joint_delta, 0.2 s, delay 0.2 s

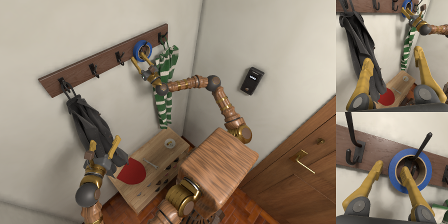R joints 121 17 81 85 0 68 98, 643 -43 1617, 88 0 47, 0 -100 1, 44. L joints 154 94 75 115 129 54 5, 390 338 1525, 71 -69 -13, -64 -71 29, 100. Torso joints 565. Camera -27 393 2155, 44 -44 -79, -69 -72 1

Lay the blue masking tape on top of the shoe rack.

R498491500469499477501500 L500500500500501500499500
